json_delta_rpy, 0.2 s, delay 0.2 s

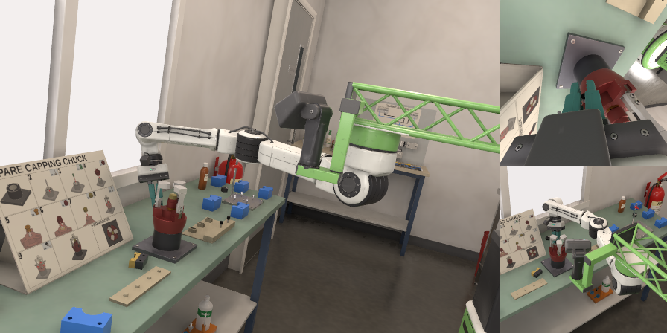R 936 -46 126, -38 17 -91, -83 -49 26, 10. Base. Camera 296 1124 564, 28 -94 -20, -93 -32 17

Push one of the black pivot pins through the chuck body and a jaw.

{"arm": {"position": {"x": -2.6, "y": 4.1, "z": 0.4}, "grip": 0.00}}
